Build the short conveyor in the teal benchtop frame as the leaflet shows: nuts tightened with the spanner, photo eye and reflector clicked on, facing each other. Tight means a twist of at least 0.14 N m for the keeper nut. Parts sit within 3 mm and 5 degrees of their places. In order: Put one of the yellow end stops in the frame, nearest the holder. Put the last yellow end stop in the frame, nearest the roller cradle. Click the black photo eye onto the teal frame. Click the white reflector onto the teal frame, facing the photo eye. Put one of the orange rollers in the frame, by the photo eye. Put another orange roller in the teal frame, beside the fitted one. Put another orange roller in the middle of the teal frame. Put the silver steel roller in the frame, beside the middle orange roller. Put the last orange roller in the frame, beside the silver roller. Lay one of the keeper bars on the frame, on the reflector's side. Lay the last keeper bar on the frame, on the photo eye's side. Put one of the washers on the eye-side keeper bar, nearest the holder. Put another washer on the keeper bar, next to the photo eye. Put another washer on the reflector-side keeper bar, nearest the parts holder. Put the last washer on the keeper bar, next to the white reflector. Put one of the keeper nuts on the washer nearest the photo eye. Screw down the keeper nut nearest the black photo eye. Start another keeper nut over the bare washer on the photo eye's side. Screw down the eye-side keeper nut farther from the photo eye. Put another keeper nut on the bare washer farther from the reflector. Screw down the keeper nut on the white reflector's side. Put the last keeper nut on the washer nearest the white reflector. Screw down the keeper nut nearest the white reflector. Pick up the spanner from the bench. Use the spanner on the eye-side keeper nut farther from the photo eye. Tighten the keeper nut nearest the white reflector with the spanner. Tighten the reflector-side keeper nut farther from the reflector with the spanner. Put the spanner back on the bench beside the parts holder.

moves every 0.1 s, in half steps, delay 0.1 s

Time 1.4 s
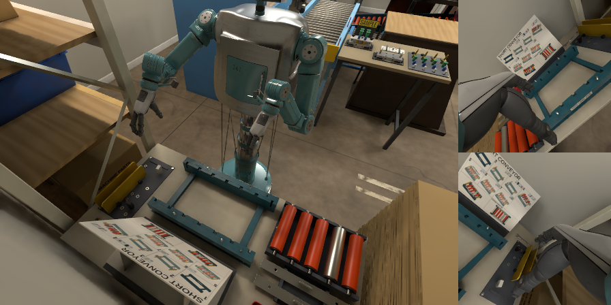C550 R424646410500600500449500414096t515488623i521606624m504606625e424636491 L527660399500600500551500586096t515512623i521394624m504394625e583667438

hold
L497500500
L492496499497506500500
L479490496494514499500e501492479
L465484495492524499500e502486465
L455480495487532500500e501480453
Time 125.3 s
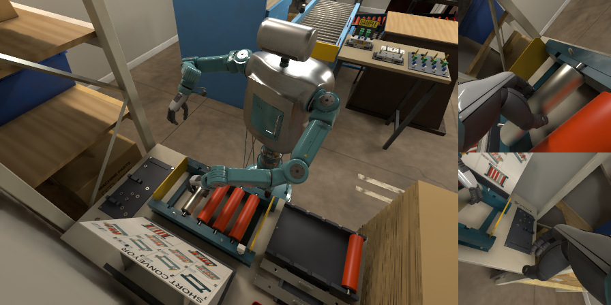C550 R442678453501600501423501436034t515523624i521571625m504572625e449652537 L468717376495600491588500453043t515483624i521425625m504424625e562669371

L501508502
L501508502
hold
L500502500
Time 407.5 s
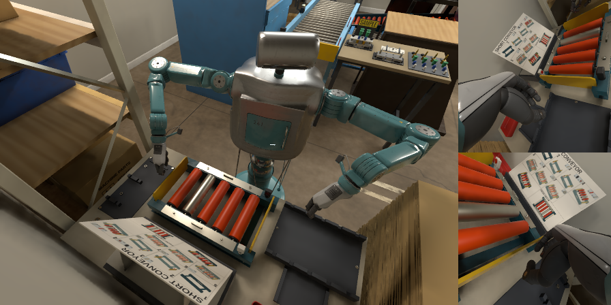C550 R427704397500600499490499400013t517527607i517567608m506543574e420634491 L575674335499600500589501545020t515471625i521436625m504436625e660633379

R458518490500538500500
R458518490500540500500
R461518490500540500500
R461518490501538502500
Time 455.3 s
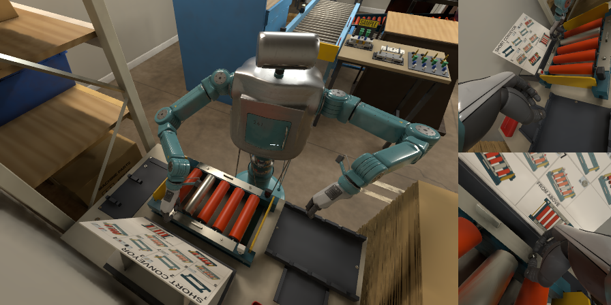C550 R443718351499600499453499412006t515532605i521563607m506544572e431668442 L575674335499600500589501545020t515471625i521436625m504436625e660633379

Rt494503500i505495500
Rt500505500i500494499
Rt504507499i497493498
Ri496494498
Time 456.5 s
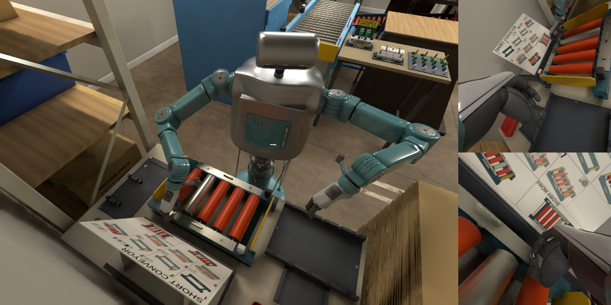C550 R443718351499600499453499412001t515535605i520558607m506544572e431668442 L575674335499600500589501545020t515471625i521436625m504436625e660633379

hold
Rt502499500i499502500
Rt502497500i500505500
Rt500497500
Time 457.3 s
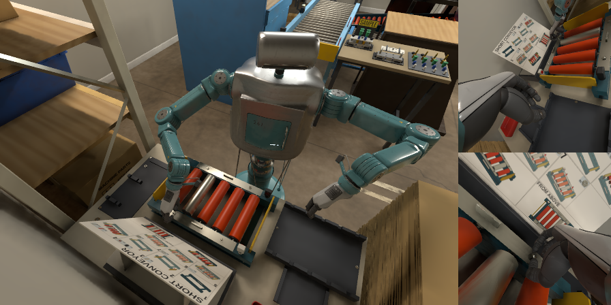C550 R443718351499600499453499412005t512533606i523562607m506544572e431668442 L575674335499600500589501545020t515471625i521436625m504436625e660633379

Rt498504499i502495499
Rt502506499i497494498
Rt505507499i496493498
Rt504504499i496495498
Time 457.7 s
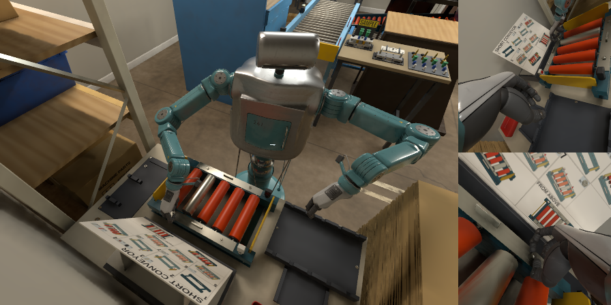C550 R443718351499600499453499412000t509537605i527556606m506544572e431668442 L575674335499600500589501545020t515471625i521436625m504436625e660633379

Rt505503499
Ri496497498
Rt505502499
Rt506502498i496497497
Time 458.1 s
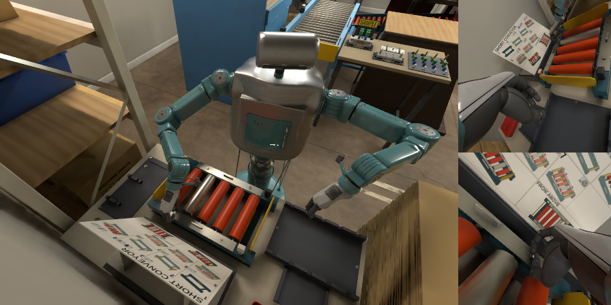C550 R443718351499600499453499412000t510537606i524557607m506544572e431668442 L575674335499600500589501545020t515471625i521436625m504436625e660633379

Rt506502498
Rt506503498i496496498
Rt506504498i498496498
hold
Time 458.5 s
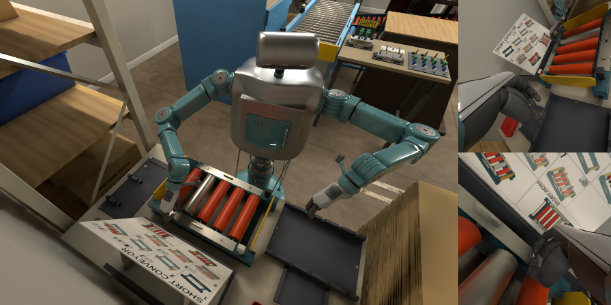C550 R443718351499600499453499412001t515535606i519558607m506544572e431668442 L575674335499600500589501545020t515471625i521436625m504436625e660633379

Rt503499500i500501500
Rt502498499i499504499
Rt501497499i499505499
Rt498498499i502503499
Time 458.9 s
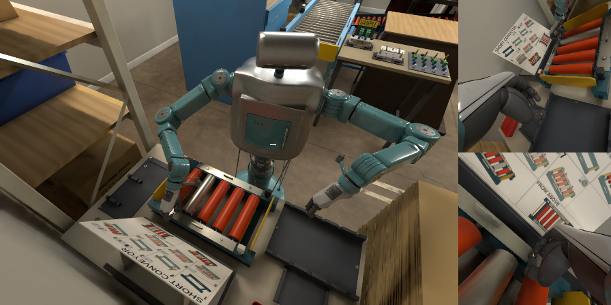C550 R443718351499600499453499412004t518533605i518560607m506544572e430668442 L575674335499600500589501545020t515471625i521436625m504436625e660633379

Rt493500500i506500500
Rt489502500i509497500
Rt490503500i508496500
Rt495503500i504496500
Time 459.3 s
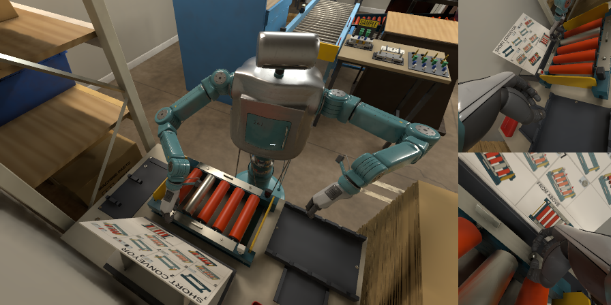C550 R443718351499600499453499412004t510533605i526561607m506544572e431668442 L575674335499600500589501545020t515471625i521436625m504436625e660633379

Rt501505500i499494500
Rt505507499i496493498
Rt505505499
Ri497496498
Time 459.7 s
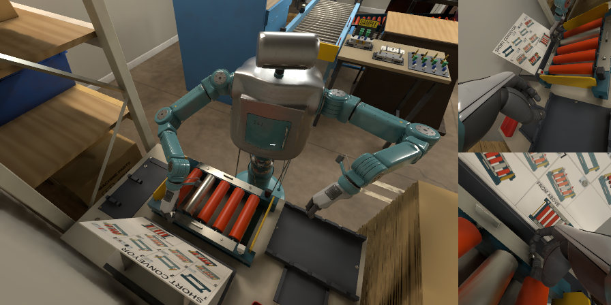C550 R443718351499600499453499412000t509537605i526556607m506544572e431668442 L575674335499600500589501545020t515471625i521436625m504436625e660633379

Rt505503499i497496498
Rt505502499i496497498
Rt506502499i496497498
Rt507502498i496497498
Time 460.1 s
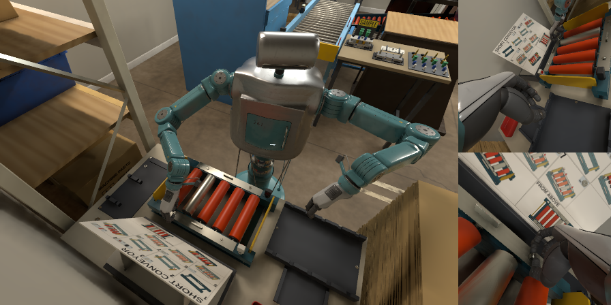C550 R443718351499600499453499412000t511537606i524557607m506544572e431668442 L575674335499600500589501545020t515471625i521436625m504436625e660633379

Ri496496498
Rt506504498
Rt505504498i498496498
Rt503499499i499500499
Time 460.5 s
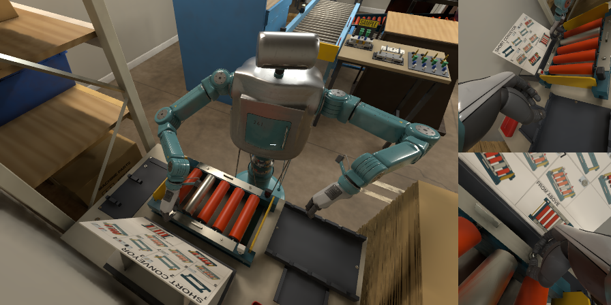C550 R443718351499600499453499412001t516535606i519558608m506544572e431668442 L575674335499600500589501545020t515471625i521436625m504436625e660633379

Rt502499499i499503499
Rt502498499i500505499
Rt500498500i501504500
Rt495499500i504502500
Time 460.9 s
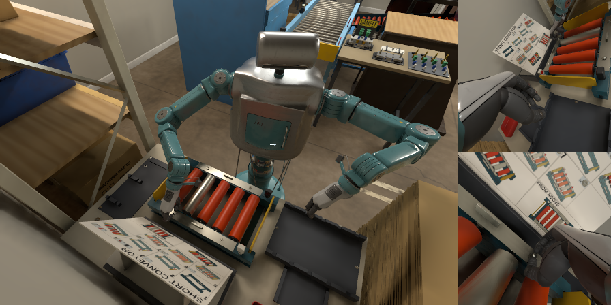C550 R443718351499600499453499412005t518533605i518562607m506544572e431668442 L575674335499600500589501545020t515471625i521436625m504436625e660633379

Rt491501500i508498500
Rt489502500i509496500
Rt493503500i506495500
Rt499504499i501495499
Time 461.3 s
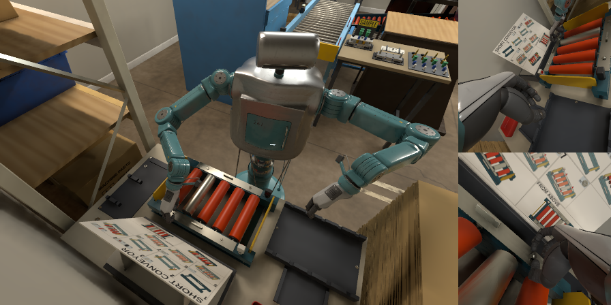C550 R443718351499600499453499412004t508533605i527560607m506544572e431668442 L575674335499600500589501545020t515471625i521436625m504436625e660633379

Rt503506499i497494498
Rt505507499i496493498
Rt504504500i496496499
Rt505503499
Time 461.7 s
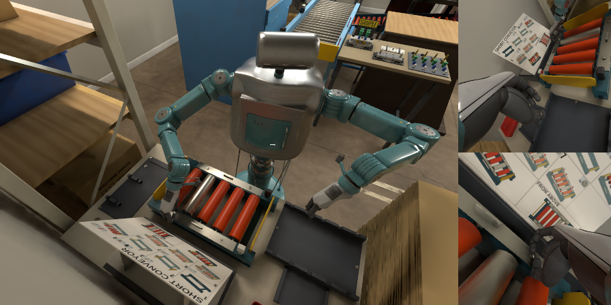C550 R443718351499600499453499412000t509537606i527556607m506544572e431668442 L575674335499600500589501545020t515471625i521436625m504436625e660633379

hold
Rt506502498i497497498
Rt506502498i496497497
R503502500t507502498
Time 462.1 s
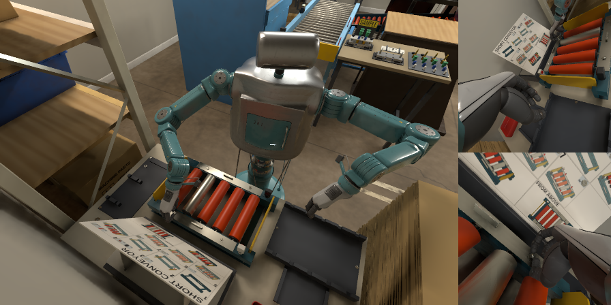C550 R442718351499600499453499412000t511537605i523557607m506544572e430668442 L575674335499600500589501545020t515471625i521436625m504436625e660633379

Rt508503498i497497498
hold
hold
Rt504499500i499502500
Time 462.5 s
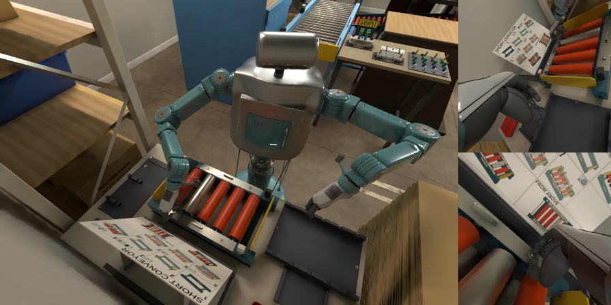C550 R442718351499600499452499412001t515535606i519558607m506544572e430668443 L575674335499600500589501545020t515471625i521436625m504436625e660633379

Rt504497499i499505500
Rt502497500
Rt498498500i503503500
Rt493500500i507500500
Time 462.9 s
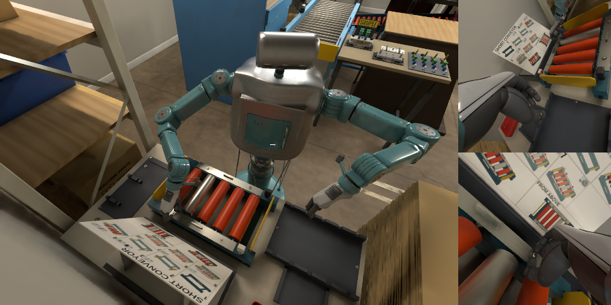C550 R443718351499600499453499412006t518532605i518562607m506544572e431668442 L575674335499600500589501545020t515471625i521436625m504436625e660633379

Rt490502500i510497500
Rt491503500i507496500
Rt496504499i503495499
Rt501505499i498494498
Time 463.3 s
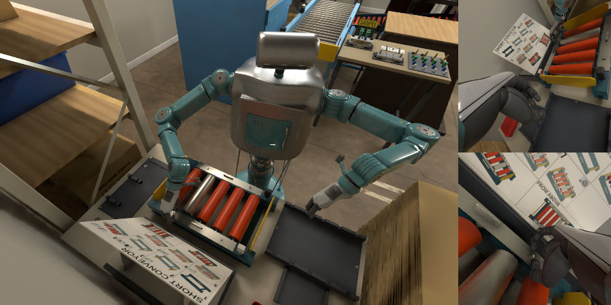C550 R443718351499600499453499412003t508534606i528559607m506544572e431668442 L575674335499600500589501545020t515471625i521436625m504436625e660633379

Rt505507499i496493498
Rt505505500i496495499
Rt504503499
Rt505503498i497497498
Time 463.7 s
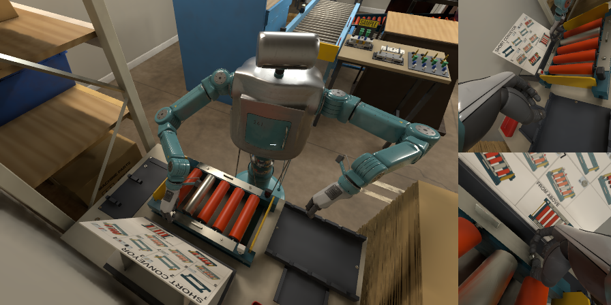C550 R443718351499600499453499412000t509537606i526556607m506544572e431668442 L575674335499600500589501545020t515471625i521436625m504436625e660633379

Rt505503498i496497498
Rt506503498
Rt506503498i496497498
Rt506504498i496497498
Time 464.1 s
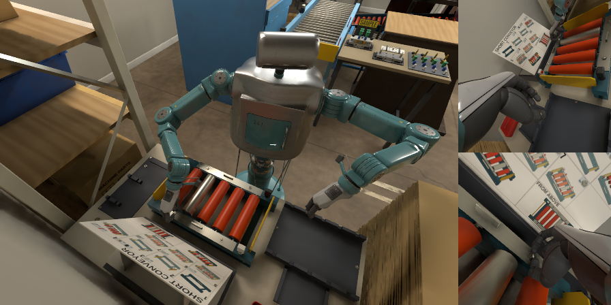C550 R443718351499600499453499412000t512535606i523557608m506544572e431668442 L575674335499600500589501545020t515471625i521436625m504436625e660633379

Rt506504498
Rt506504498
Rt503499499i499501499
Rt503498499i500504499
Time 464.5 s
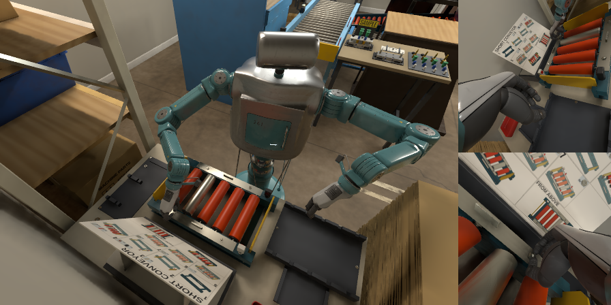C550 R443718351499600499453499412002t517534606i518558607m506544572e430668443 L575674335499600500589501545020t515471625i521436625m504436625e660633379

Rt502498499i499505499
Rt499498500i501503500
Rt494500500i505501500
Rt490501500i509498500
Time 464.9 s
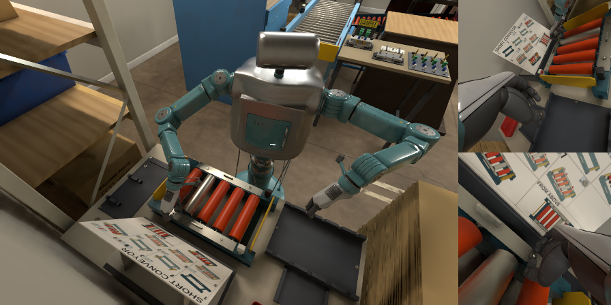C550 R443718351499600499453499412006t517532605i519563607m506544572e431668442 L575674335499600500589501545020t515471625i521436625m504436625e660633379

Rt490502500i509496500
Rt494503500i505495500
Rt500505500i500494500
Rt504507499i496493499
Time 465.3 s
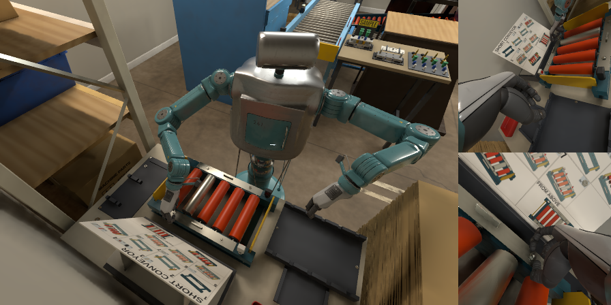C550 R443718351499600499453499412002t507534605i528558607m506544572e431668442 L575674335499600500589501545020t515471625i521436625m504436625e660633379

Rt505507498i496494498
Rt504503499
Rt505503499i497497498
Ri496497498
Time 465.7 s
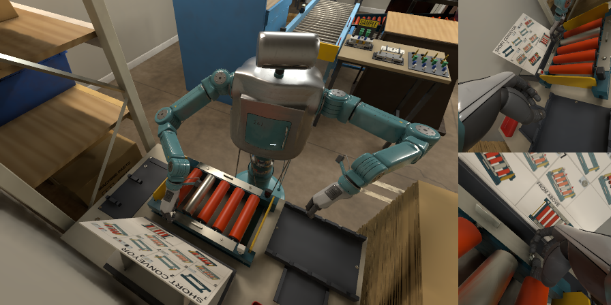C550 R443718351499600499453499412000t509537606i526556607m506544572e431668442 L575674335499600500589501545020t515471625i521436625m504436625e660633379

Rt506503498
Rt506503497i496497497
Rt506503497i496496497
Rt506504497i497496497
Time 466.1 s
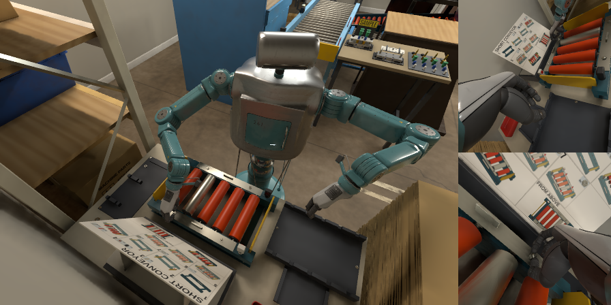C550 R443718351499600499453499412001t513535606i522558608m506544572e431668442 L575674335499600500589501545020t515471625i521436625m504436625e660633379

Rt505504498
Rt504504498i500496498
Rt502499500i499502500
Rt502497499i499505499
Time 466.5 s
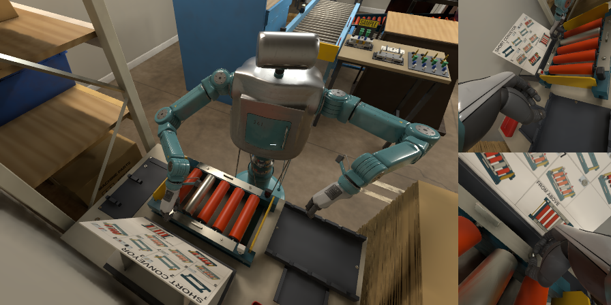C550 R443718351499600499453499412002t517535606i519558607m506544572e430668443 L575674335499600500589501545020t515471625i521436625m504436625e660633379

Rt501497499
Rt497499500i504502500
Rt492501500i508499500
Rt489502500i510496500
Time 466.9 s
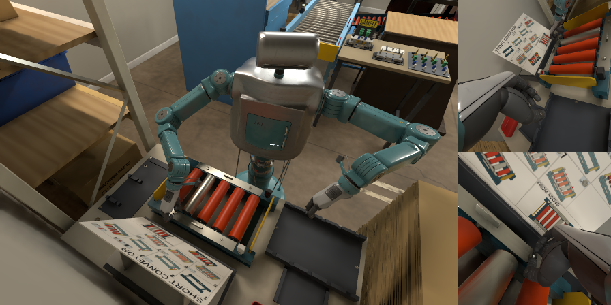C550 R443718351499600499453499412007t517532605i520563607m506544572e431668442 L575674335499600500589501545020t515471625i521436625m504436625e660633379

Rt491503500i506496500
Rt497504500i501495500
Rt502506500i497494499
Rt505507499i496493498
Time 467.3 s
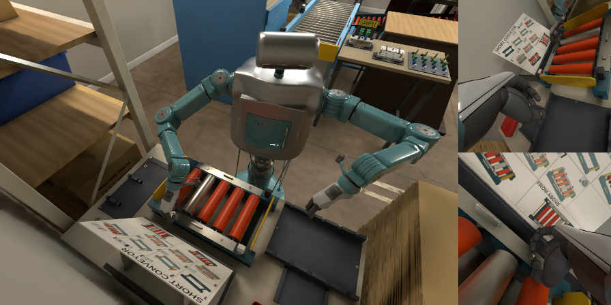C550 R443718351499600499453499412000t507536605i527557607m506544572e431668442 L575674335499600500589501545020t515471625i521436625m504436625e660633379

Rt505504499
Ri497496498
Rt505502498
Rt506502498i496497497
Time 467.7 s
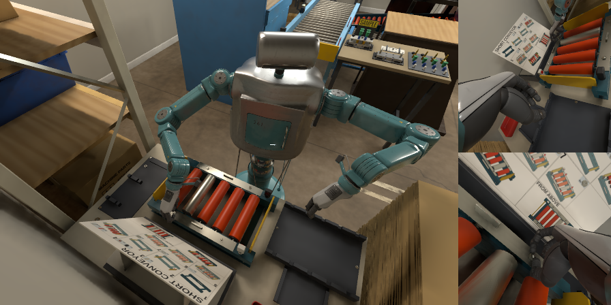C550 R443718351499600499453499412000t510537606i526556607m506544572e431668442 L575674335499600500589501545020t515471625i521436625m504436625e660633379

Rt506503498i495497497
Rt506503498
Rt506504498i496496498
Rt505504498
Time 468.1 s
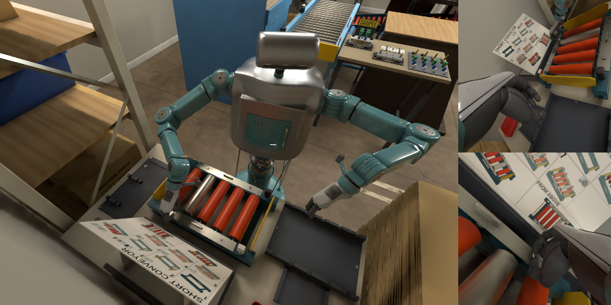C550 R443718351499600499453499412001t514535606i521558607m506544572e431668442 L575674335499600500589501545020t515471625i521436625m504436625e660633379

Rt505504498
Rt503499499i500501499
Rt502498499i500504499
Rt501497499i500505499
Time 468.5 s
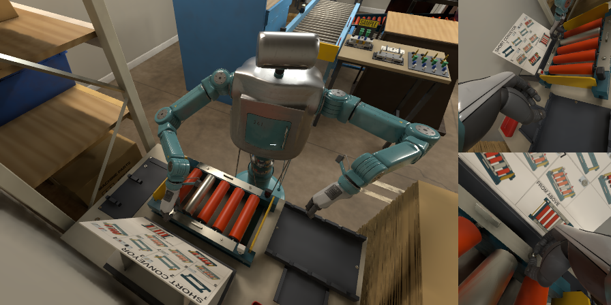C550 R443718351499600499453499412003t518534605i518559607m506544572e430668442 L575674335499600500589501545020t515471625i521436625m504436625e660633379

Rt498498500i502503500
Rt493500500i506500500
Rt490502500i509497500
Rt490503500i508496500
